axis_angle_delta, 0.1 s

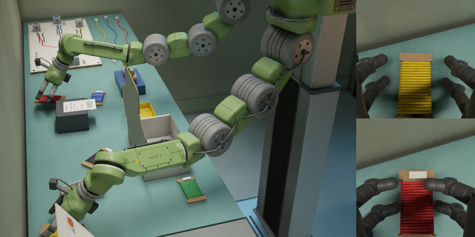R 769 -389 48, 51 -15 -85, -28 -96 0, 31, tips 18 -29 134, 18 18 129, -18 32 132, -18 -29 131. L 784 315 26, 61 -20 -76, -31 -95 0, 79, tips 18 47 147, 18 -47 147, -18 -48 147, -18 47 147. Base. Camera 727 1256 891, -25 -82 -52, -96 29 0

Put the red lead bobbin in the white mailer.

right position: -0.3 0.1 0.7; rotation: 0.09 0.36 0.93 0.8; gripper: 3.2; thumb: 0.0 -0.1 0.0; index: 0.0 0.0 0.0; middle: 0.0 -0.7 -0.2; ring: 0.0 0.7 -0.2
left position: 0.0 -0.1 -0.4; rotation: -0.66 0.73 -0.15 0.4; gripper: 7.7; thumb: 0.0 -0.2 0.0; index: 0.0 0.2 -0.1; middle: 0.0 0.2 0.0; ring: 0.0 -0.2 0.0
base: 0.0 0.0 0.0
